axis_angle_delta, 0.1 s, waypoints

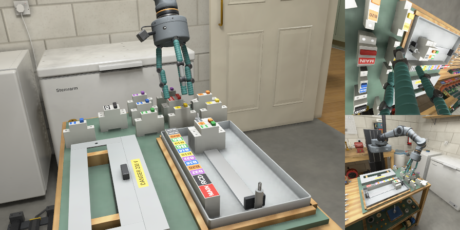R 663 128 123, 1 -42 -91, 87 -45 22, 66. Base. Camera 438 -702 428, 21 89 -40, 97 -25 -5

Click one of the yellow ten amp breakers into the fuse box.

position: 0.1 -0.6 -1.4; rotation: -0.46 0.59 -0.66 0.8; gripper: 6.7
base: 0.0 0.0 0.0
